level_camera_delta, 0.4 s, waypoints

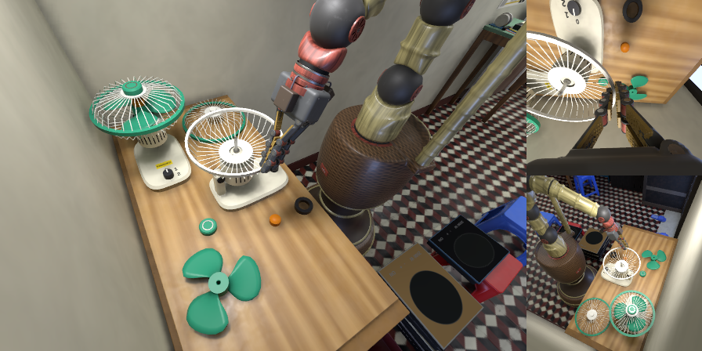R 32 383 349, -32 92 -25, 64 1 -77, 4. Camera 614, 4 78 63, 100 -5 0

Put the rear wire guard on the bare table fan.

R500519500500500500496
